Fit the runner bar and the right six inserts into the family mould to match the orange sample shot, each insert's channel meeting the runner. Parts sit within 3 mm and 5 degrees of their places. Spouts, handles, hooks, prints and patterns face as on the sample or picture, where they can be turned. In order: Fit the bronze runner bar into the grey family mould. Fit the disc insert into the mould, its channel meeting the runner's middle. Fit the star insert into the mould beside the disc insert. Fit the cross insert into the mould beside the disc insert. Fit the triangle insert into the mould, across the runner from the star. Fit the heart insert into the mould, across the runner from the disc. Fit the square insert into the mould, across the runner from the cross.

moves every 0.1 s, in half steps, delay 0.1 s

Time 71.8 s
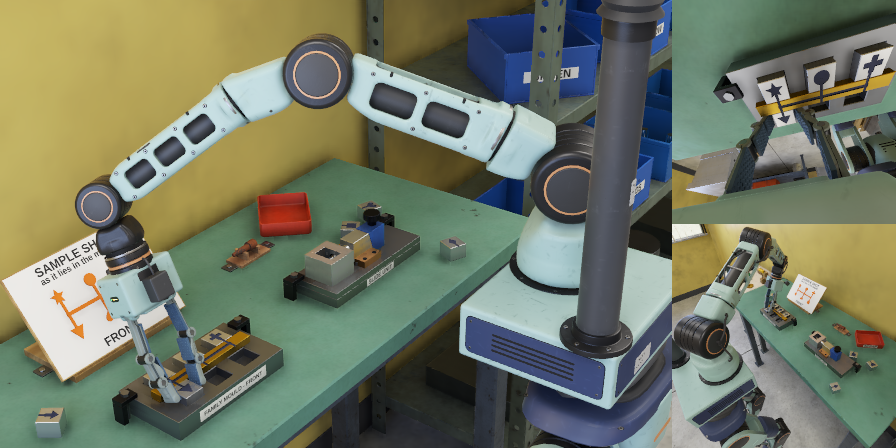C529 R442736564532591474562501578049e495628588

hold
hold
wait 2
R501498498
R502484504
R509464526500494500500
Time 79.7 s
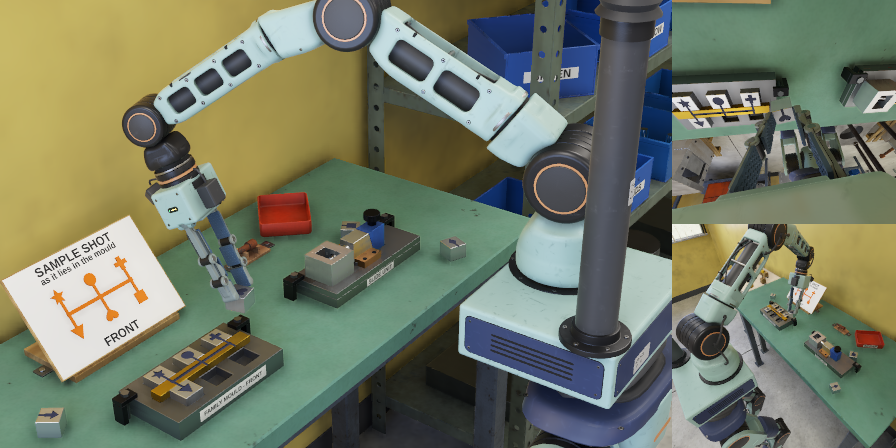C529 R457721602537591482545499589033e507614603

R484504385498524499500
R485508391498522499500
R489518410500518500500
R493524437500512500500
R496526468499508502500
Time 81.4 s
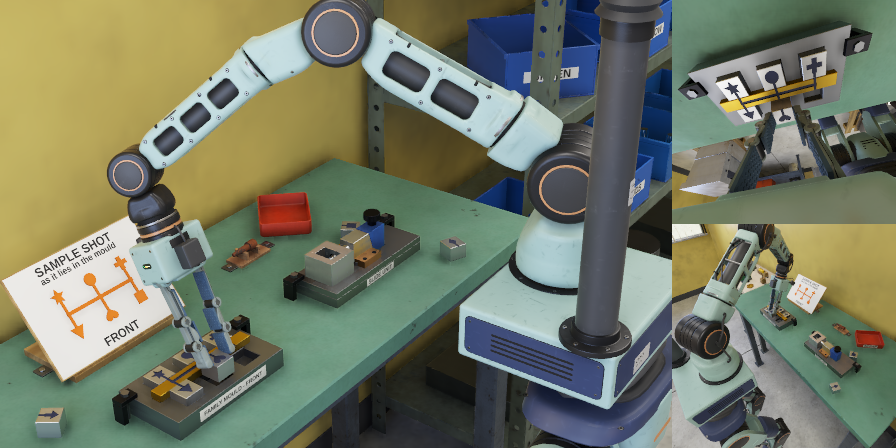C529 R451730576533591475561500579033e502617594

R496508502
R500510500
R500510500
R500510500
R500510500
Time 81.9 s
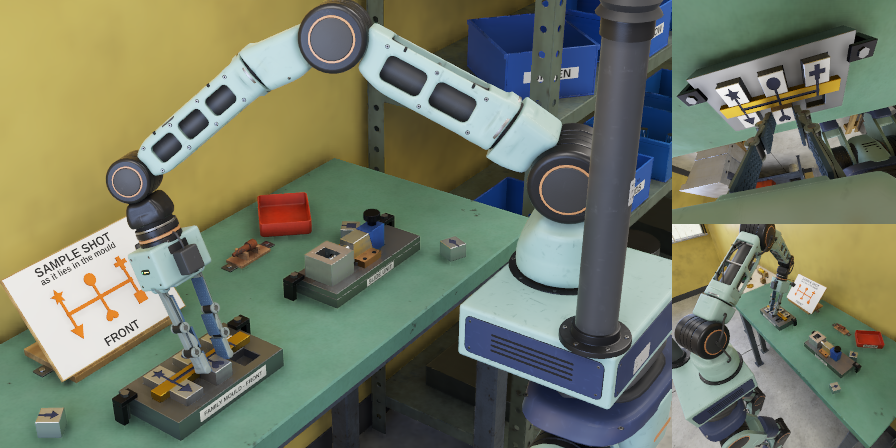C529 R451732576533591475561500579033e501619594

R500508500
R500508500
R500510500
R500508500
hold
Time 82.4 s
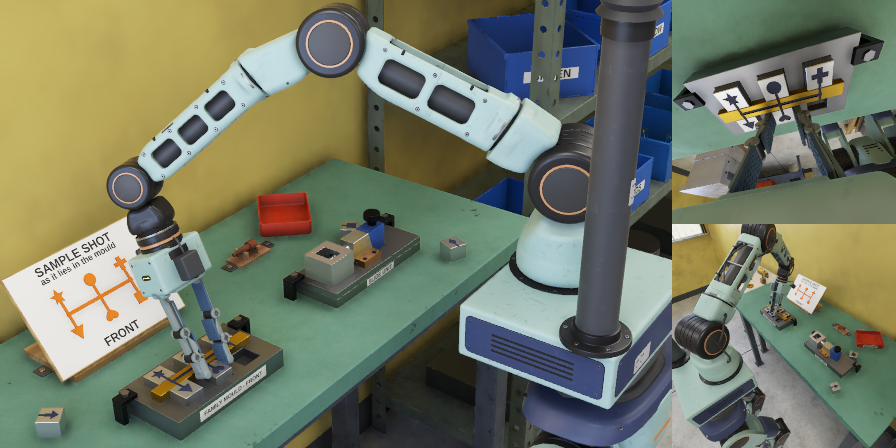C529 R451734576533591475561500579033e500620594

hold
R500504500
R500502500500500500517
hold
hold
hold
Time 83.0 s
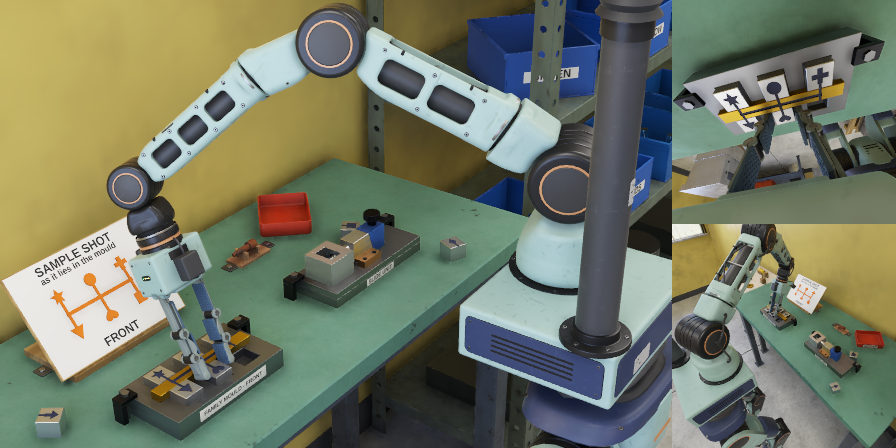C529 R451735576533591475561500579050e500620594

hold
hold
R500488500
R502472504
R511456525502498501500e522468514
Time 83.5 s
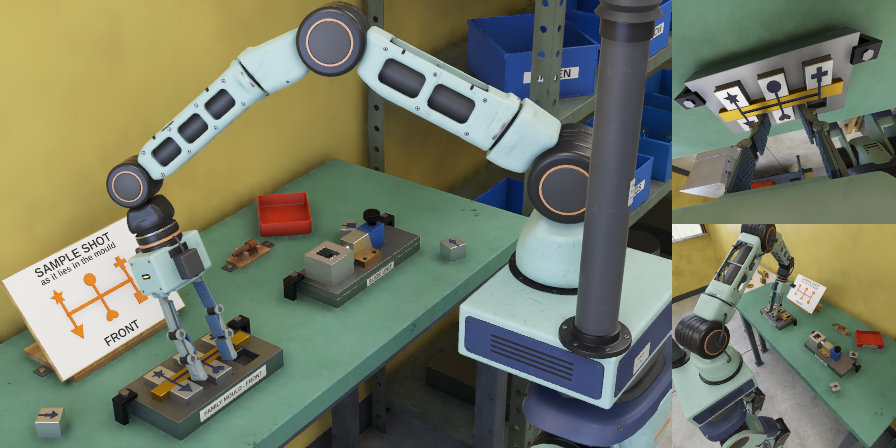C529 R451732576533591475561500579050e501619594

R524448552503494503491
R537454581503490505500
R546466601505488507500
R550478612506488508500
R551484613506486508500
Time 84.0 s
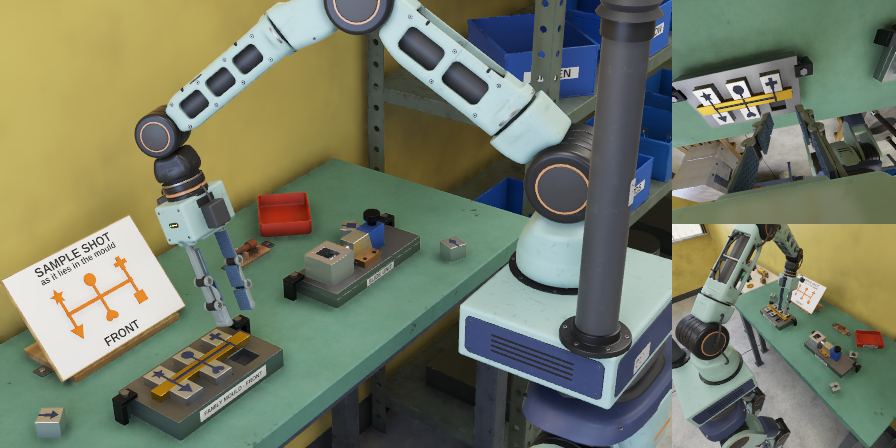C529 R461721599529594482554500584041e513606602

R552486612505484509500
R552488612507484511500
R553488615507484511500
R551488613505484509500
R553488615507484511500
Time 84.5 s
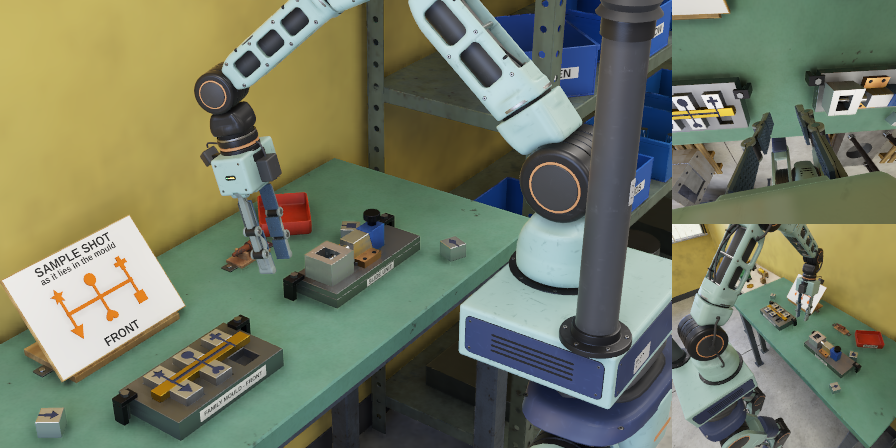C529 R477717634520598491539501592041e526597611

R551490611507484511500
R551488611507484511500
R553488615504484511500
R553488615504484511500
R550490612504486511500
